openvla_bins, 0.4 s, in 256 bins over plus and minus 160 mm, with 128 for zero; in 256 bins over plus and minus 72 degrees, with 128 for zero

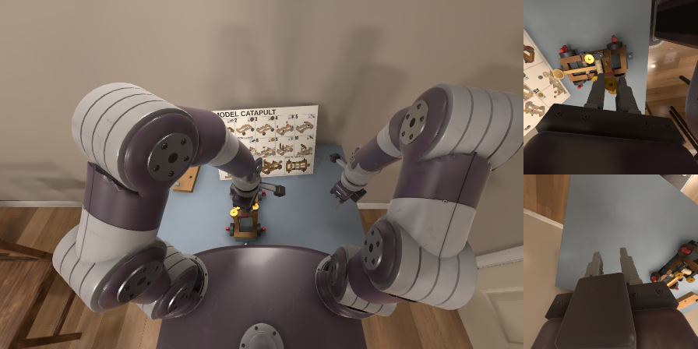R 258 87 700, 0 54 84, -82 49 -31, 34. L -41 100 662, -2 55 84, -36 78 -52, 23. Base. Head 0 57. Camera 811, 0 -54 -84

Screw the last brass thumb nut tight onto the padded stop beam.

128 128 128 128 128 128 92 136 131 137 128 124 123 3 128 128 128 128 128
